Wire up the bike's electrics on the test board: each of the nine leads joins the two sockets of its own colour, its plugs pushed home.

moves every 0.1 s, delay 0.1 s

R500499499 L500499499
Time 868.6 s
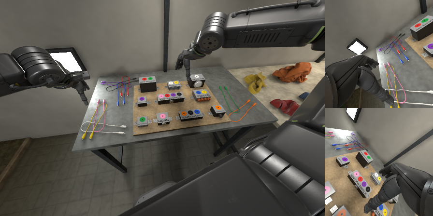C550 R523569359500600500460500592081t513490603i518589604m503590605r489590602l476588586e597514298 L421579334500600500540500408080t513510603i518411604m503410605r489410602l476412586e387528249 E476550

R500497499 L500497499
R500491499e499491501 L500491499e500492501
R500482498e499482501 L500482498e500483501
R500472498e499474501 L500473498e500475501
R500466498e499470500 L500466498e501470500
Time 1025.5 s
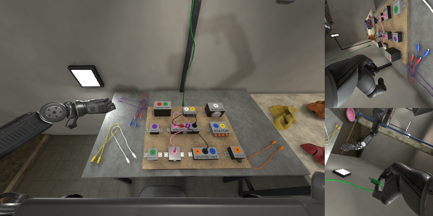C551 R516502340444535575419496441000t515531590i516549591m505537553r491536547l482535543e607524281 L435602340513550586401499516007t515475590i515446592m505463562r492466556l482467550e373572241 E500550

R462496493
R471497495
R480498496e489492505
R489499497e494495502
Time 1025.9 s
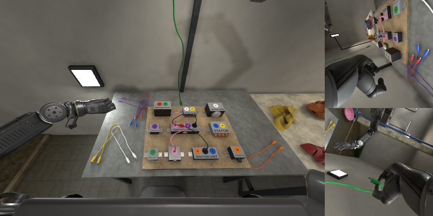C551 R505501339443534575419496441000t515531590i516549591m505537553r491536547l482535543e602520285 L435601340513550586401499516007t515475590i515446592m505463562r492466556l482467550e374572241 E500550

Re497497501
hold
hold
hold
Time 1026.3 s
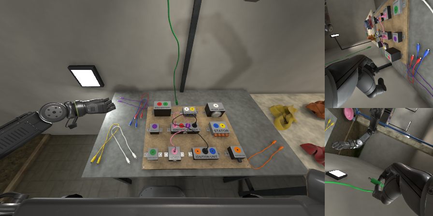C551 R504501338443534575419496441000t515531590i516549591m505537553r491536547l482535543e601520285 L435601340513550586401499516007t515475590i515446592m505463562r492466556l482467550e373572241 E500550

hold
hold
hold
R502500499
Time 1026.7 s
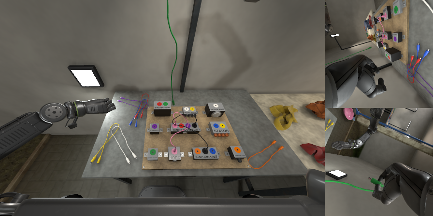C551 R504501338443534575419496441000t515531590i516549591m505537553r491536547l482535543e601520285 L435601340513550586401499516007t515475590i515446592m505463562r492466556l482467550e373572241 E500550

hold
hold
hold
R501499499
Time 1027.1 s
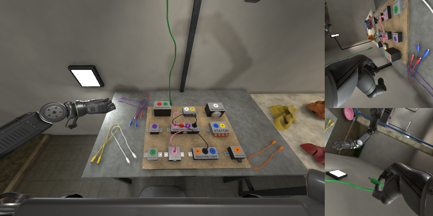C551 R504501339443534575419496441000t515531590i516549591m505537553r491536547l482535543e601520285 L435601340513550586401499516007t515475590i515446592m505463562r492466556l482467550e373572241 E500550

hold
hold
hold
hold
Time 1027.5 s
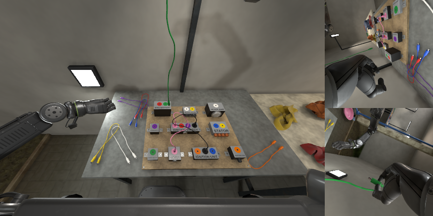C551 R504501339443534575419496441000t515531590i516549591m505537553r491536547l482535543e601520285 L435601340513550586401499516007t515475590i515446592m505463562r492466556l482467550e373572241 E500550

hold
hold
hold
hold
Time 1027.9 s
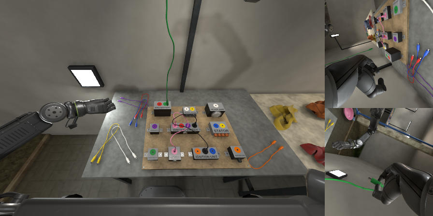C551 R504501339443534575419496441000t515531590i516549591m505537553r491536547l482535543e601520285 L435601340513550586401499516007t515475590i515446592m505463562r492466556l482467550e373572241 E500550

hold
hold
hold
hold
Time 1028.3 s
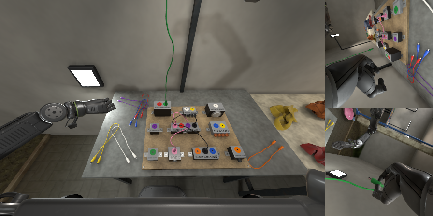C551 R504501339443534575419496441000t515531590i516549591m505537553r491536547l482535543e601520285 L435601340513550586401499516007t515475590i515446592m505463562r492466556l482467550e373572241 E500550

hold
hold
hold
hold
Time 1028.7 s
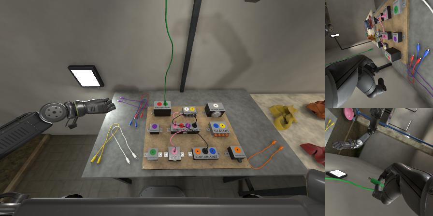C551 R504501339443534575419496441000t515531590i516549591m505537553r491536547l482535543e601520285 L435601340513550586401499516007t515475590i515446592m505463562r492466556l482467550e373572241 E500550

hold
hold
hold
hold
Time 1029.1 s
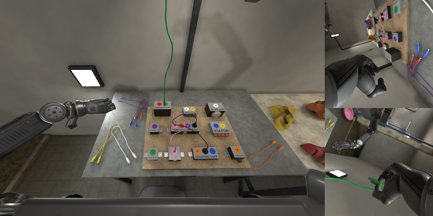C551 R504501339443534575419496441000t515531590i516549591m505537553r491536547l482535543e601520285 L435601340513550586401499516007t515475590i515446592m505463562r492466556l482467550e373572241 E500550

hold
hold
hold
hold
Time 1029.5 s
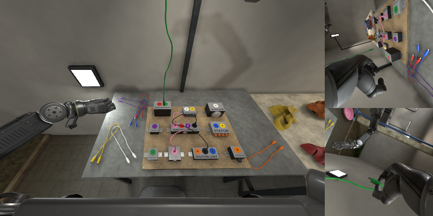C551 R504501339443534575419496441000t515531590i516549591m505537553r491536547l482535543e601520285 L435601340513550586401499516007t515475590i515446592m505463562r492466556l482467550e373572241 E500550

hold
hold
hold
hold
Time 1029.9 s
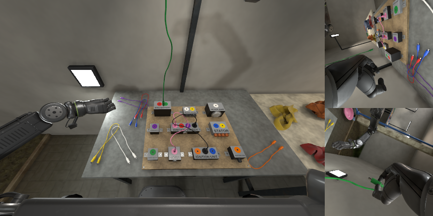C551 R504501339443534575419496441000t515531590i516549591m505537553r491536547l482535543e601520285 L435601340513550586401499516007t515475590i515446592m505463562r492466556l482467550e373572241 E500550

hold
hold
hold
hold
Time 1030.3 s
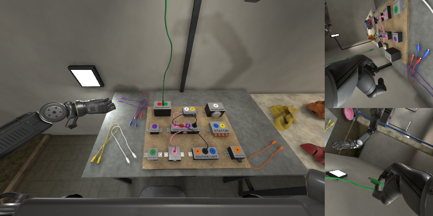C551 R504501339443534575419496441000t515531590i516549591m505537553r491536547l482535543e601520285 L435601340513550586401499516007t515475590i515446592m505463562r492466556l482467550e373572241 E500550

hold
L505495498500502500500t500501500
L511492497500505499500
L522487496501509499500
L533486494501513498500
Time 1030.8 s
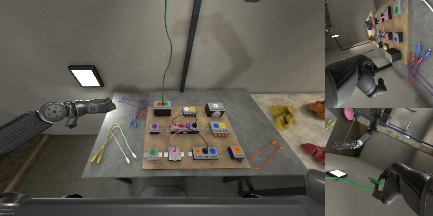C551 R504501339443534575419496441000t515531590i516549591m505537553r491536547l482535543e601520285 L437600339516550585402500519008t515475590i515446592m505463562r492466556l482467550e374574243 E500550

L545486493501516498500
L554488493501517498500
L560491493501518498500e521531536
L562494493501518498500
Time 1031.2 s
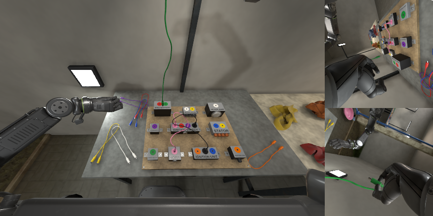C551 R504501339443534575419496441000t515531590i516549591m505537553r491536547l482535543e601520285 L452596338531548582406501535008t515475590i515446592m505463562r492466556l482467550e379583251 E500550

L563497493501518498500
L564501494501518498500
L563505497501518498500
L562508501500518498500
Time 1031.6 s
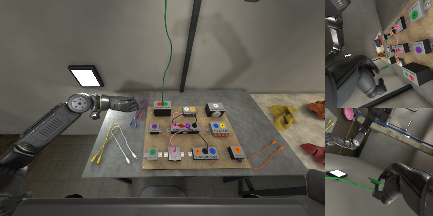C551 R504501339443534575419496441000t515531590i516549591m505537553r491536547l482535543e601520285 L473595336548547574415503553008t515475590i515446592m505463562r492466556l482467550e389593264 E500550

L555509506500516498500
L547509510500514498500
L535507512
L525504511501505499500
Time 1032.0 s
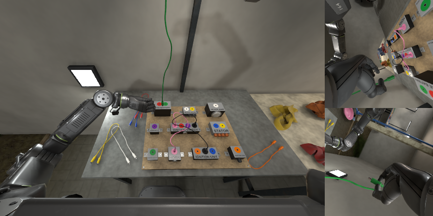C551 R504501339443534575419496441000t515531590i516549591m505537553r491536547l482535543e601520284 L491599338562546564427505568008t515475590i515446592m505463562r492466556l482467550e402600275 E500550

L514502507
L506500503
L501500501500500500500
hold
